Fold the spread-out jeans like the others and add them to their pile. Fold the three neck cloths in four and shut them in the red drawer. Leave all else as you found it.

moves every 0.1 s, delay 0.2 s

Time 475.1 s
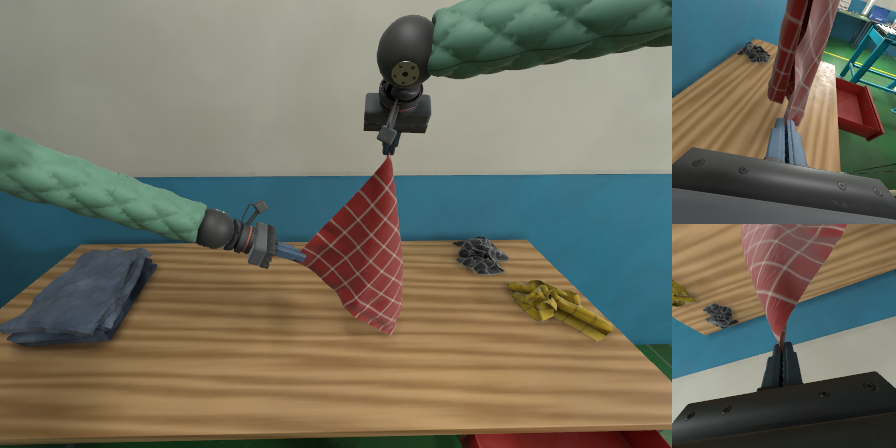C532 R527548397505583556401498513002e637483310 L479611388586549515517500402002e351507318 E500531

R507508508492516506500 L486486512499503509500e507490501
R508509508492516506500 L486487512499502509500e508490502
R508509509491515505500 L487486513499502509500e510490503
R508508510491515505500 L488485512499502509500e511490504
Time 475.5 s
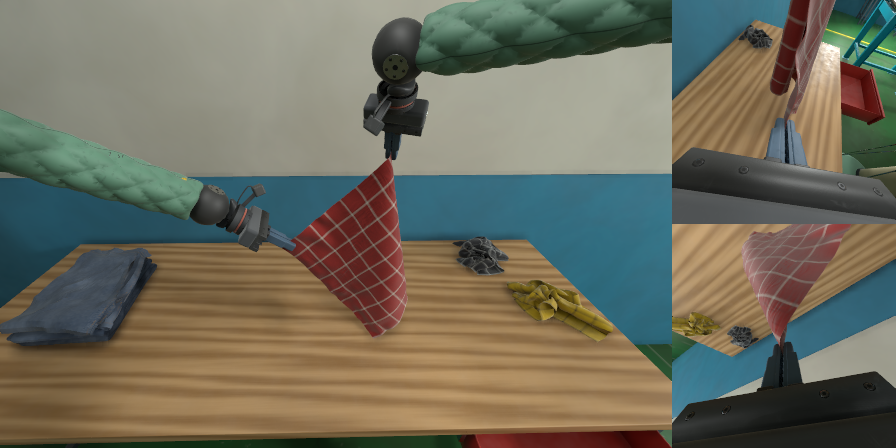C532 R530552401511590542408493538002e633484314 L472606393579561511513501401002e352501315 E500531

R508509510492516505500 L487483513499502509500e511491504
R508509510492516506500 L488483513499502509500e513491506
R509510510491515506500 L489483514499503509500e515492508
R509510510491515506500 L490482513499503509500e515493509
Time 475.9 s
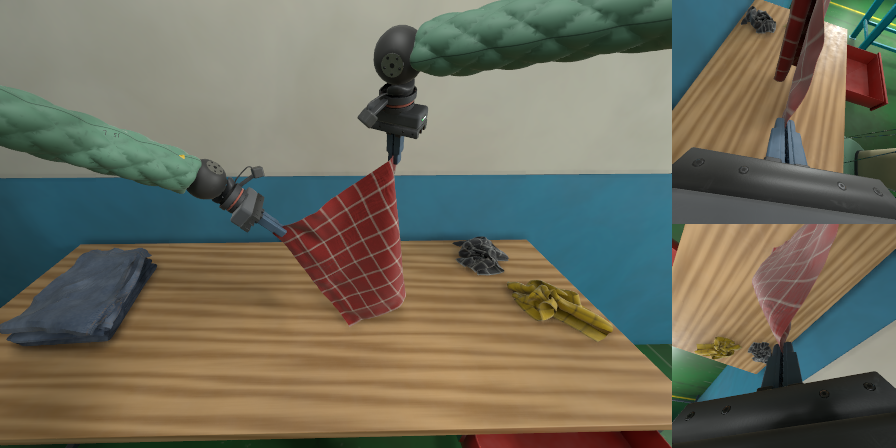C532 R533557406511596527420493560002e630487318 L466600400570571508510501401002e355494314 E500531

R508509510492516505500 L491483513499502509500e514496509
R507509509492516505500 L492482514500502509500e513498510
R506509508491515506500 L493483513500503509500e513501512
R506508509492516507500 L494483512499502509500e513502513
